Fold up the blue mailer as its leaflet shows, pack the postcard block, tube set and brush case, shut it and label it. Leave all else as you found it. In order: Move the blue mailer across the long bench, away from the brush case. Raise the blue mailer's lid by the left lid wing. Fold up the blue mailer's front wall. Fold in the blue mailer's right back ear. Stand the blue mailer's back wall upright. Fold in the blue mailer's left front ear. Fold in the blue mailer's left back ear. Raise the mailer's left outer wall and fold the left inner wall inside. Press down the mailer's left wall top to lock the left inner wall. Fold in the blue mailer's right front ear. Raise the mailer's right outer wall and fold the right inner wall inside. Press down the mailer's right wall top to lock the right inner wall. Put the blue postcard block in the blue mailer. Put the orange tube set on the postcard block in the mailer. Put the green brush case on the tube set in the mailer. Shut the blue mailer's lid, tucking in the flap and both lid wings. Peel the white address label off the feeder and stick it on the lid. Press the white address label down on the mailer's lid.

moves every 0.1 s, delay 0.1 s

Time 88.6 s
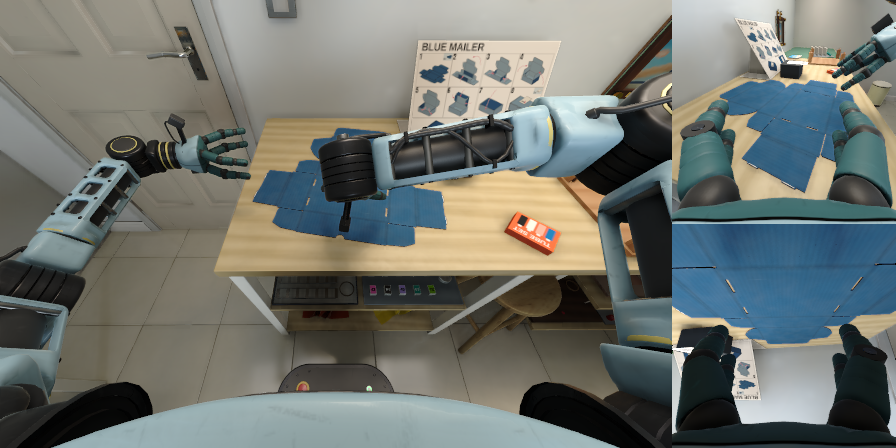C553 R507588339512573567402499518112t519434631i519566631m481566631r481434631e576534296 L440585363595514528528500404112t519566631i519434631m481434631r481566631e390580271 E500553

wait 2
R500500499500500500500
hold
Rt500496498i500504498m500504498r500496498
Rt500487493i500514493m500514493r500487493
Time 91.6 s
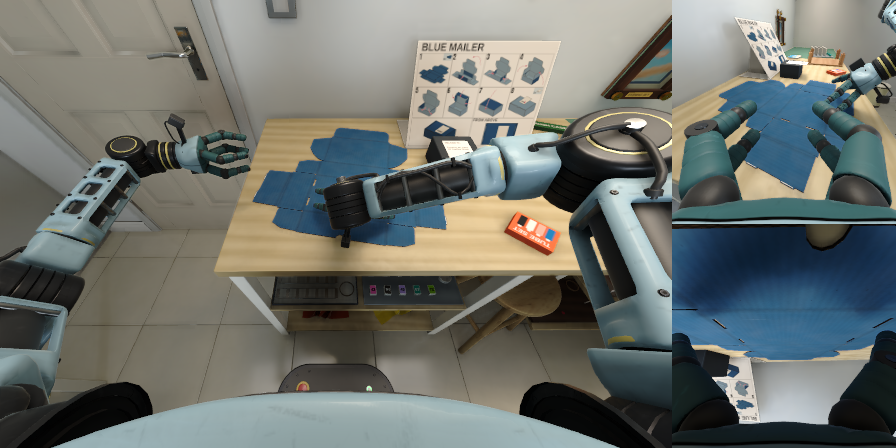C553 R509609343513573567402500518112t519405613i519593614m481593614r481405613e574543299 L440585363595514528528499404057t519537631i519464631m481464631r481536631e390580271 E500553

hold
R499505503 L504508502
R497511508 L507517505
R496515512 L509525508
R496517513500499500500 L510527509
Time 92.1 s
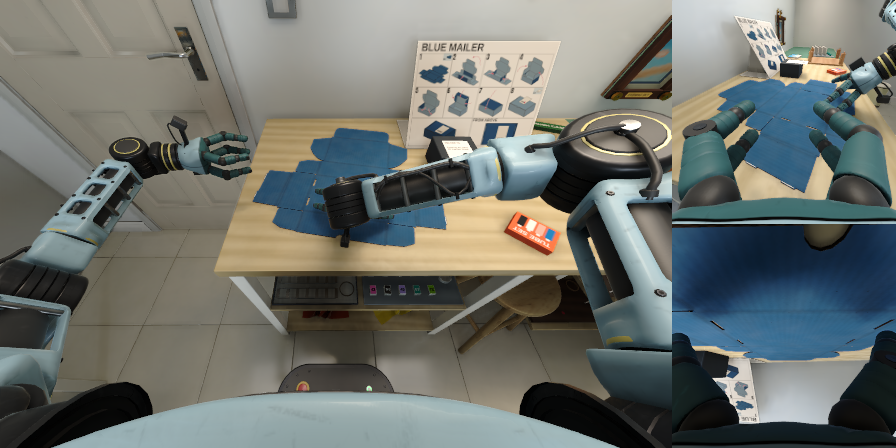C553 R508610344513573567402500518112t519405613i519593614m481593614r481405613e573544299 L441587364595514527528499404060t519538631i519462631m481462631r481538631e391581272 E500553

R497518508 L510527509
R498519503 L510527508500499500500
R500514500 L510528508
R500508497 L510527508
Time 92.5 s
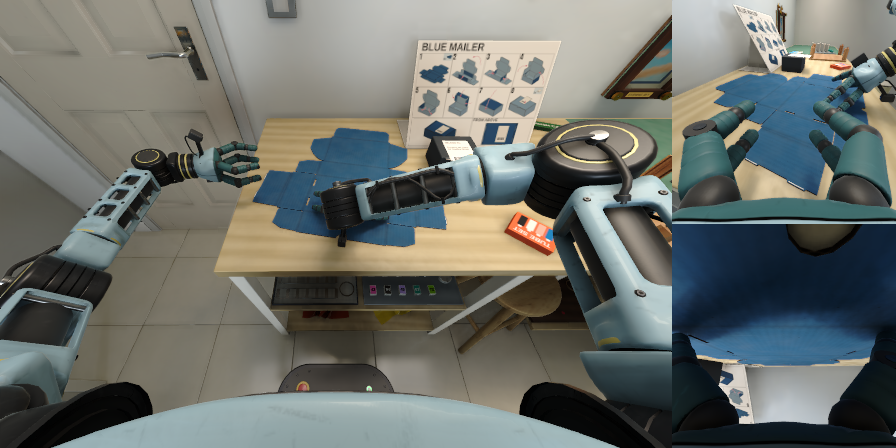C553 R507616348512573567402500518112t519405613i519593614m481593614r481405613e571547300 L444597367595514527528499404060t519538631i519462631m481462631r481538631e396584275 E500553

R498507488499498499500i500501499 L507520506
R496507477499496499500
R494506467500495498500t502501501i500502499
R493506463500494498500t503501501e495499501
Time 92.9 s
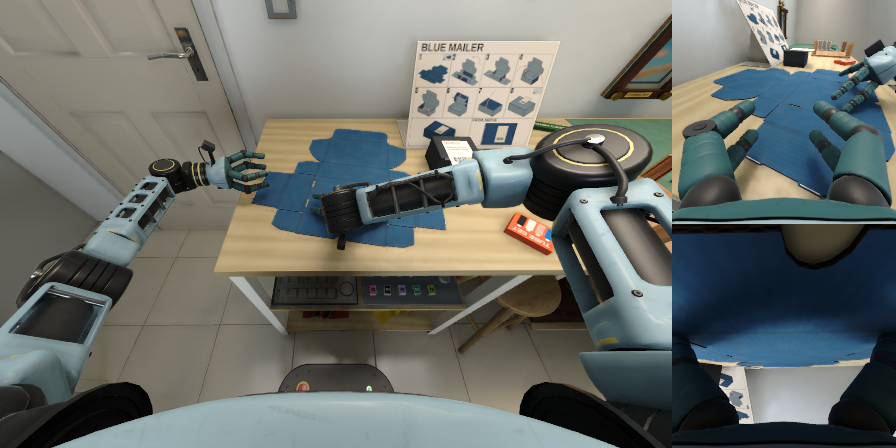C553 R506617347511573567402499517112t517405612i519594613m481593614r481405613e571548300 L446604369595513528528499404060t519538631i519462631m481462631r481538631e400586278 E500553

R493505462500494498500
R493505462500494499500t504501501
R493505461500494499500t504501501i500498502
R493505461500494499500t505501501i500497503
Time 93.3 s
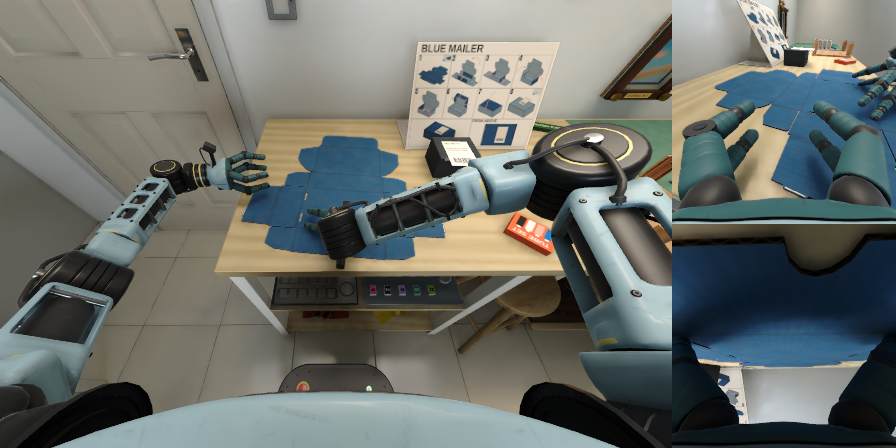C553 R504617336507573568401499511112t516405612i519597610m481593614r481405613e571548300 L446605370595514528528499404060t519538631i519462631m481462631r481538631e400586278 E500553

R493505461500494499500i500496503
R493505462500494499500t505501501i500496504
R493505461500494500500i500496504e488503502
R494506462500494499500t504503503i500496503e486503502
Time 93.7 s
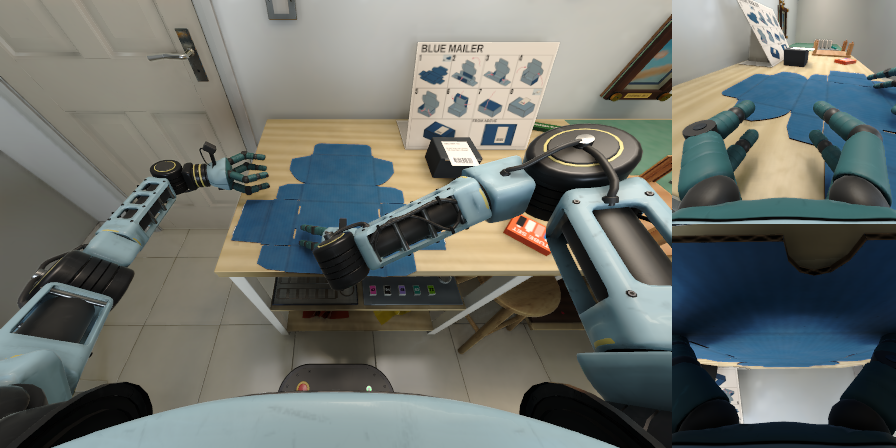C553 R501617322502573568400499504112t518404611i519595612m481593614r481405613e569548300 L446605370595514528528499404060t519538631i519462631m481462631r481538631e400586278 E500553

R496505465e485502502
R498504469
R500502472t504505504
R501501473t503506505
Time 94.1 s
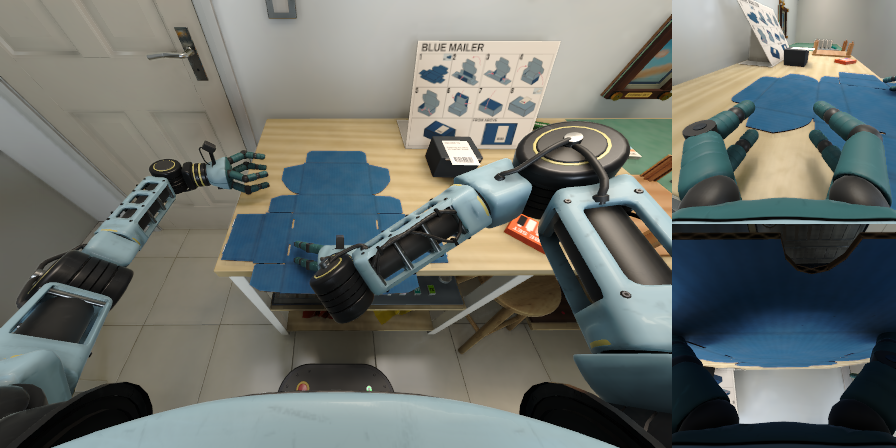C553 R499616312499574568400499500112t519403610i519594613m481593614r481405613e566548301 L446604370595514528528499404060t519538631i519462631m481462631r481538631e400586278 E500553

R501503474
R501506474
R501511475t502503502i500499500 L501499499
R502514478
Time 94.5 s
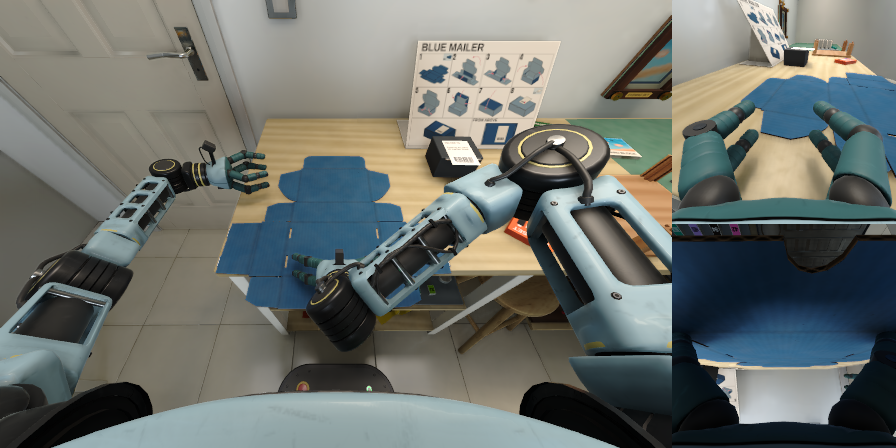C553 R499616305499574568400500499112t520407614i519593614m481593614r481405613e562549301 L446604370595514528528499404060t519538631i519462631m481462631r481538631e400586278 E500553

R502511485i500501499
Rt499497498i500504497
Rt498496497i500505496
Rt498496497i500505496
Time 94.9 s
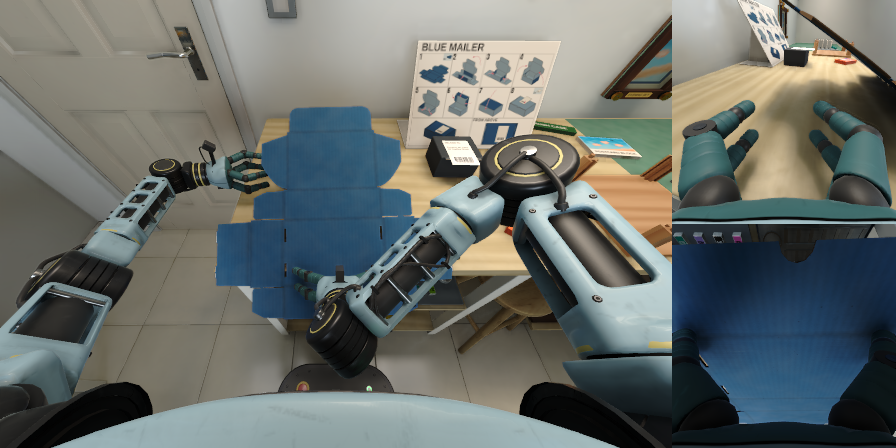C553 R499620298499574568400500499112t521409616i519591615m481593614r481405613e558553301 L446604370595514528528499404060t519538631i519462631m481462631r481538631e400586278 E500553

Rt498497498i500503497
hold
hold
hold
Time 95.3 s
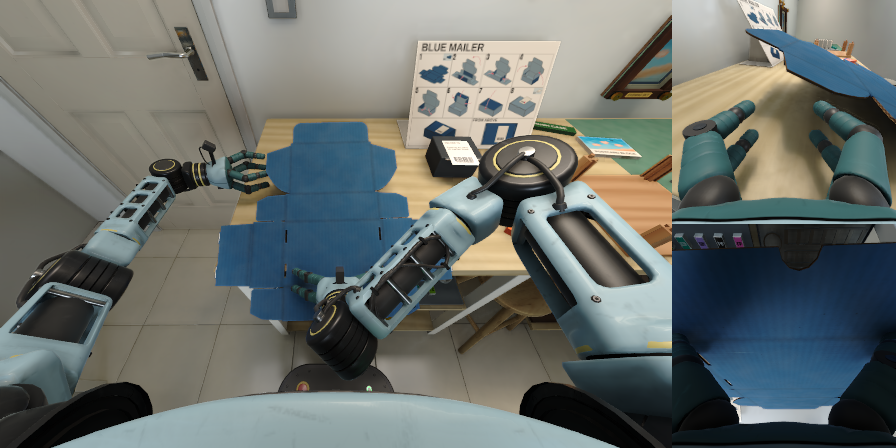C553 R499620298499574568400500499112t518404612i519595612m481593614r481405613e558553302 L446604370595514528528499404060t519538631i519462631m481462631r481538631e400586278 E500553

Rt500501501 L509500501
L518502504501499500500
L525503505
R501500501t500501501 L527503506500498500500
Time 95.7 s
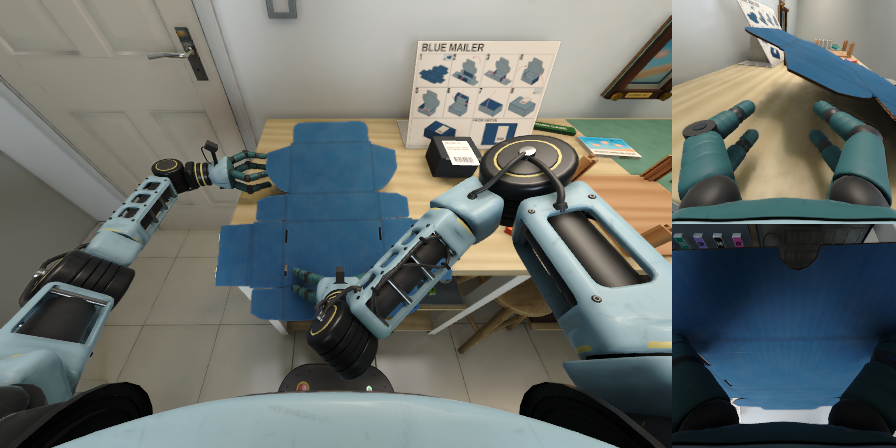C553 R499620298499574568400500499112t518405612i519595612m481593614r481405613e558553302 L448604370595514528529499404060t519538631i519462631m481462631r481538631e401586279 E500553

R501497507t500502501i500500499 L527503506e508502505
R500493514 L526503506
R501490521i500501499 L519502504
R501491524
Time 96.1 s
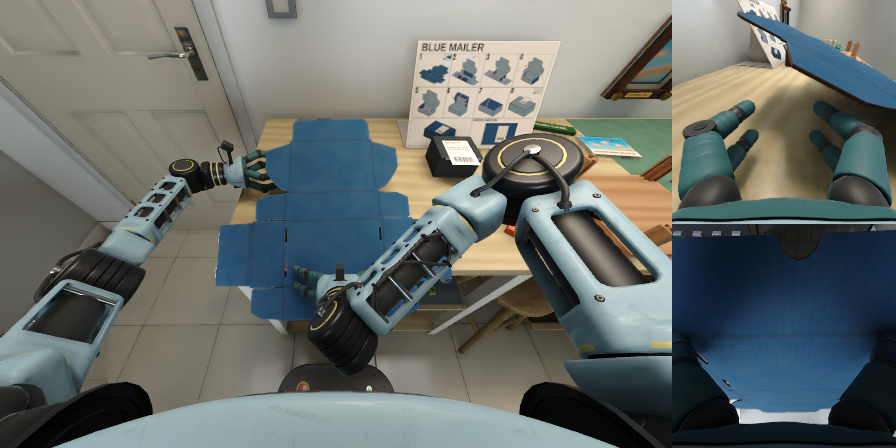C553 R499619300499574568400500499112t518408614i519592614m481593614r481405613e559552302 L457605373595514530530499405060t519538631i519462631m481462631r481538631e404587280 E500553

R501494526t501497497i500504496
R500497527
R500501527t500496496e511493499
R501505527i500502498
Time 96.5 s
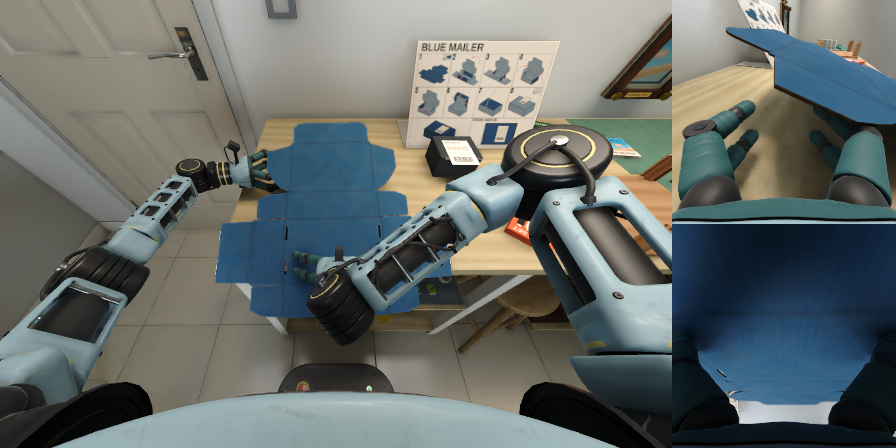C553 R499616307500574568400501499112t519408615i519594613m481593614r481405613e564549302 L459606373594514530530499405060t519538631i519462631m481462631r481538631e405587281 E500553

R502507521t500496496
R502508515
hold
Rt500497497i500499501
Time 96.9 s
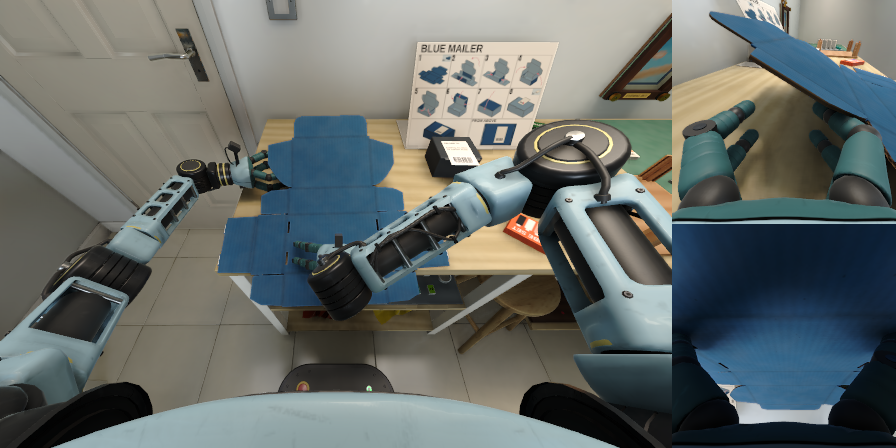C553 R499616313500574567400500499112t519406613i519597611m481593614r481405613e566547302 L459606374595513530530500405059t519537631i519462631m481462631r481538631e406588282 E500553

hold
Rt500498498i500498502
R501506504i500496504 L502494501500502501500t500501500
R501506502t501501501 L504484501500506501500
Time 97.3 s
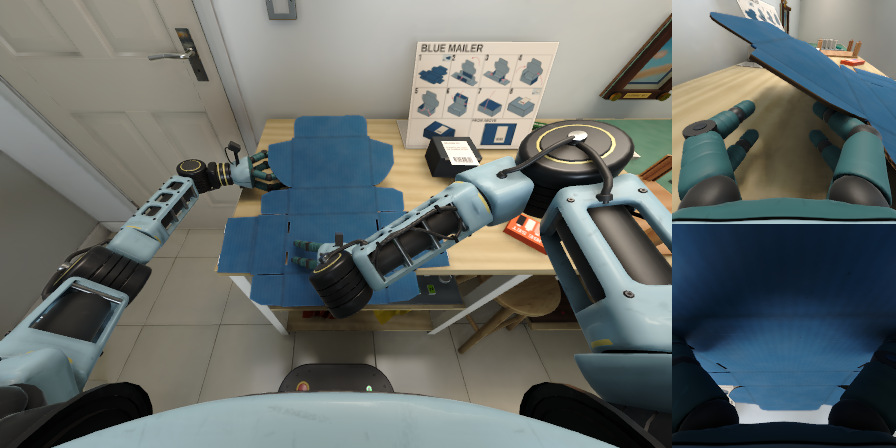C553 R499616314499574567400500498112t518403610i519598609m481593614r481405613e566547302 L459606374594513530530500405059t518538631i519462631m481462631r481538631e405588282 E500553

R501506501i500495505 L506474498499510502500
Rt501503503i500494506 L508468491498513505500
Rt501504503i500493506 L509466483498515507500
Rt502504504 L510466476498516508500
